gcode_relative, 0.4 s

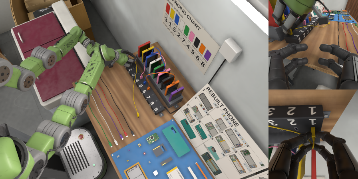R 686 197 68, 67 0 -74, 0 100 -1, 2, tips 18 -8 145, 18 10 145, -18 3 146, -18 -6 146. L 549 269 50, 33 -90 -27, -94 -34 0, 24, tips 18 20 131, 18 -20 131, -18 -19 130, -18 20 130. Base. Camera 366 -433 1172, 19 37 -91, 87 -49 -2

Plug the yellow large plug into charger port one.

T1 G91 G1 X1.1 Y1.6 Z9.6 A0.0 B0.0 C0.0 S0.0
T1 M100 (thumb) 0.3 -30.9 18.4
T1 M100 (index) 0.0 39.9 28.1
T1 M100 (middle) 0.0 45.3 32.0
T1 M100 (ring) 0.0 -43.5 31.1
T2 G91 G1 X-0.1 Y4.8 Z9.9 A0.0 B0.0 C0.0 S23.8
